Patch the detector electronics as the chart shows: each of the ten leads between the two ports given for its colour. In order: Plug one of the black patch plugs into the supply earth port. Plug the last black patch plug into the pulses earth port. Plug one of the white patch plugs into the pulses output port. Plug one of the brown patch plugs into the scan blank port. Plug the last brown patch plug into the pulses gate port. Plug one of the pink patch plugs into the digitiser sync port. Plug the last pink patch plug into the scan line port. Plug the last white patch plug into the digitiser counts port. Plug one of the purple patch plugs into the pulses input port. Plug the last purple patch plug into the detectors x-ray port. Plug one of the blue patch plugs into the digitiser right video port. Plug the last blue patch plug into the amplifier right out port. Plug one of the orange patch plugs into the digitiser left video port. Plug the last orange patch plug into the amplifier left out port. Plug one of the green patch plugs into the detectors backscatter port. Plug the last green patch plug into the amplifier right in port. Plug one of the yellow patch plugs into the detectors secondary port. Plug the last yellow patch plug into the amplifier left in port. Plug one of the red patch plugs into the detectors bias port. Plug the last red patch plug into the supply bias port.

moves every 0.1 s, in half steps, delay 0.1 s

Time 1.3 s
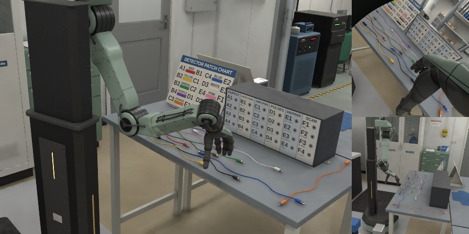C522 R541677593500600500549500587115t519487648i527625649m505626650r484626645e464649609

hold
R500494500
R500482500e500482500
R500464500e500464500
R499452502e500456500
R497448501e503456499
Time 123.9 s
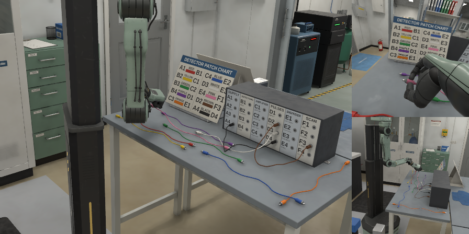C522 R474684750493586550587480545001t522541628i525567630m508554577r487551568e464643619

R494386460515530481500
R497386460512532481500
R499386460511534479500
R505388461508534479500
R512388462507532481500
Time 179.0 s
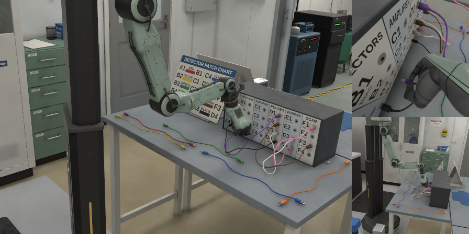C522 R581695697500585552556543429001t522540628i525566631m508554576r487551568e493637633

R507504505
R501502501
hold
hold
R503496503496500498500t501510496i502491496r500501500
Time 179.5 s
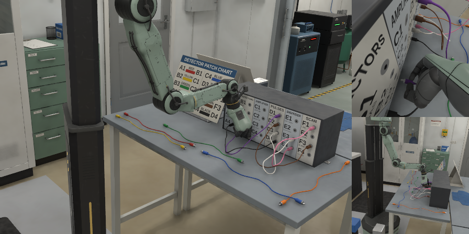C522 R583697698503585553551545426001t522540628i525566631m508554576r487551568e495635635

R508494506490498495500t502515493i503487492
R509496508t502516493i503486492
R509500508t502517492i503485491
R508502506
R507500505i503484491
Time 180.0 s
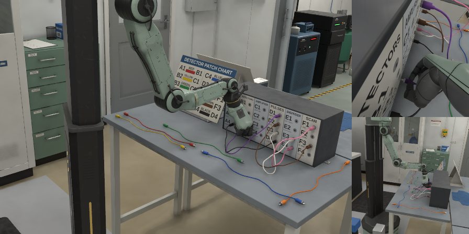C522 R585696699504587550552540425000t523541628i525566631m508554576r487552568e497634638

R505498503
R504498504
R505500506
R507500507
R507498507
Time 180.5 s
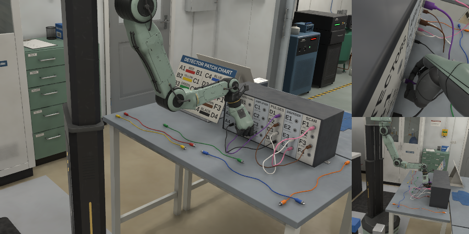C522 R586697700504587549552540425000t522541629i526566631m508554576r487552568e498634639

R508498509
R508498509
R509498510
R511498512
R512498513
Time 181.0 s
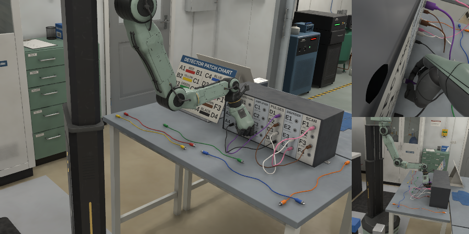C522 R587697700504587549552540425000t521541628i526566631m508554576r487552568e499633639

R512498513
R513498515
R515498516
R515498516
hold
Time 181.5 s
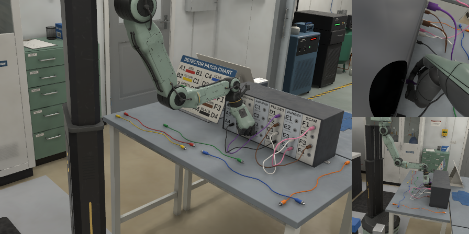C522 R588697702504587549552540425000t520541628i526566631m508554576r487552568e500632640

hold
R505498506t503508496i501491495
R500494500500500500500t501500500i500499500
R493476493497504500500t500499500i500501500
R488454484496508498500
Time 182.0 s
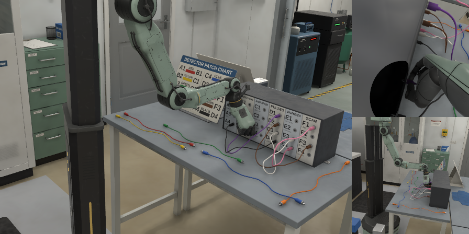C522 R588696701504587549551540424000t520541628i526567632m508554576r487552568e499633640

R477434459493520495500t499498500i500500499
R471428432491534492500t500496500i499506499m500499505r500498504
R477440411489540491500t501493500i498509499m500498508r500497507
R485458396488540492500t502491500i498511499m500498509r500497508
R493474386486538494500m500500507r500499507
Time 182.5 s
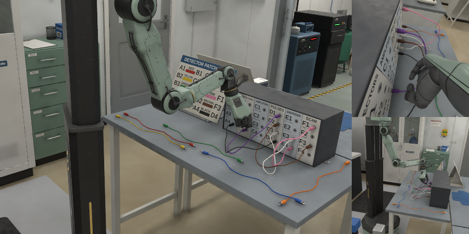C522 R583680687520589541535532412006t520537628i525573631m508553581r487550572e493636635

R497484382485536495500t501498501i499504500m500501505r500500505
R500490380486534496500m500501504
R504498378487532498500t501502500
R510504379487530498500
R513508379487530498500
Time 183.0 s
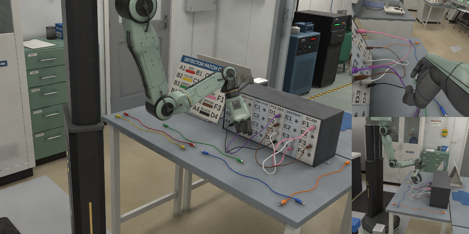C522 R584676654535591521505521402015t522532629i523580630m508553589r487549579e488639627

R517510381487528498500
R520514381487526498500
R524518380489524499500
R527520380489522499500
R532524383489522499500
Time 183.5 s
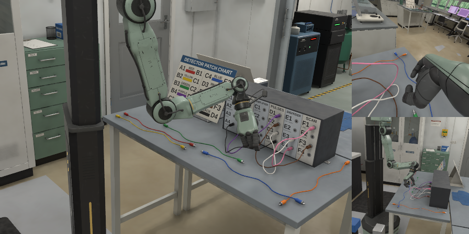C522 R589679620539592503481511402014t522533628i523580630m508553590r487549579e489640621

R536526385490522501500
R542526388492520500500
R546530389492518500500
R549534395492516500500
R551536407493514501500
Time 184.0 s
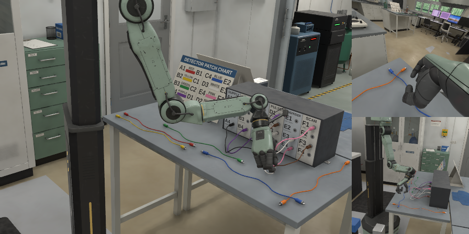C522 R600686588538592489463504407014t522533628i523580630m508553590r487549579e501636616

R544534432496510501500
R531528459497506500500
R514516482
R503504495
R499500499499500499500
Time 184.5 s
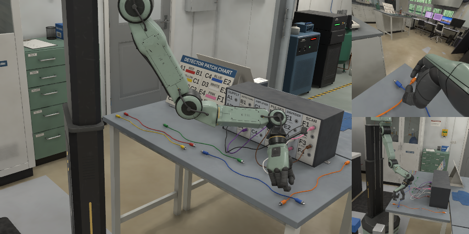C522 R610694572536592483456500410014t523533628i523580630m508553590r487549579e515630612

hold
R503502500
R512510495
R522518489
R529526485
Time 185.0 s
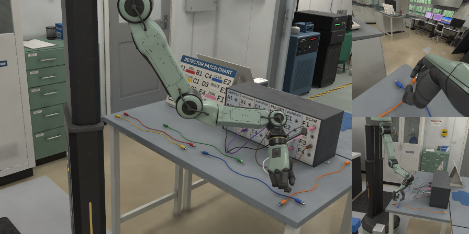C522 R612696571537591482456500410014t523533628i523580630m508553590r487549579e518628611

R532534482
R525536486500498500500
R515534492
R506528498
R500518500
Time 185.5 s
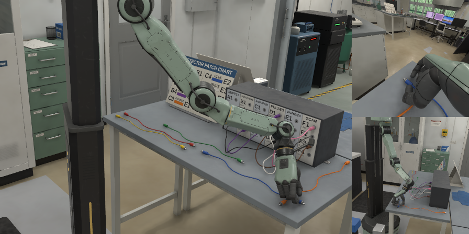C522 R618705568536591482456500410014t523533628i523580630m508553590r487549579e528621610

R499510501
Rt500503500i501497500
Rt500504500i501495500
hold
Rt500503500i500495500
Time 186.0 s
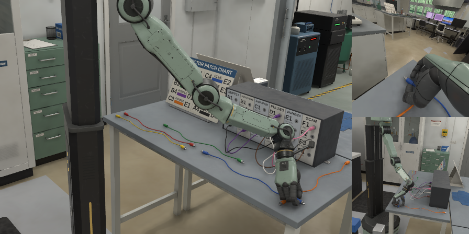C522 R618706568536592482456499410011t523535628i524577630m508553590r487548579e530619610

Ri500495500
Ri500495500
Rt500502500i501495500
Rt500503500i501495500
Ri501495500
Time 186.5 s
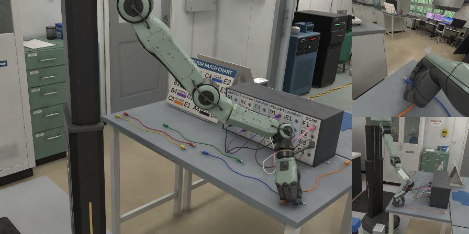C522 R618706568536592482456499410004t523538629i524570631m508553590r487548579e531619610

Rt500499500i500499500
Rt500502498i500498498m500500499
Rt500505497i500496497m500499496r500500497
Rt500503499i500498499
Rt500505499i500496499m500500496r500500496
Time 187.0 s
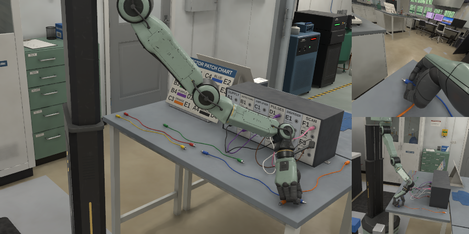C522 R618706568536592482456499410001t522539628i525567630m508553588r487549579e531619610

Ri501495498m500500496r500500496
Rt501506498m500500496
Rt501507497i501494497m500500496r500501497
Ri501493497m500500497r500501497
Rt501508497m500501497
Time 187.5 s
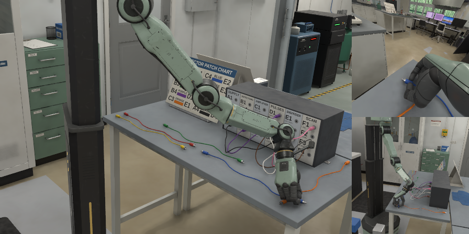C522 R618706568536591482456500410000t522540628i525567631m508552582r486549573e530619610

Ri502492496m500501497r500501497
hold
Rt501509496m500501498r500501498
hold
Rm500501498r500501499
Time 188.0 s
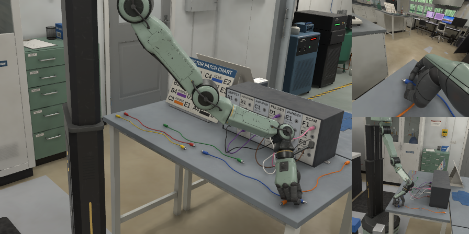C522 R619707568537591482456500410001t522540628i526567631m508553578r486550569e530620610

hold
hold
R500494500
R504480504500498500500
R515452516500492500500
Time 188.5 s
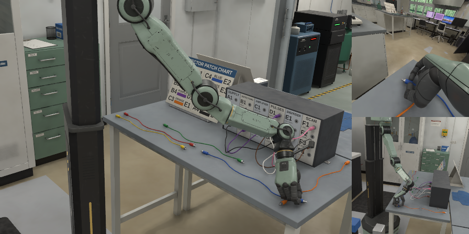C522 R619706568537591482457500410001t522540628i526567631m508554576r486551568e529620610

R525428528500486500500
R530416540500480500500
R533412549500474500500
R527414551499470501500
R518414551499466501500
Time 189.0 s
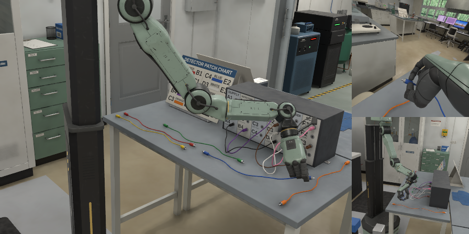C522 R626685578539591489474500404001t522541628i526567631m508554576r486551568e523625613

R507414550500462500500
R497414554500460500500
R487418557501458501500
R478420562501456501500
R470422572500454500500t502508497
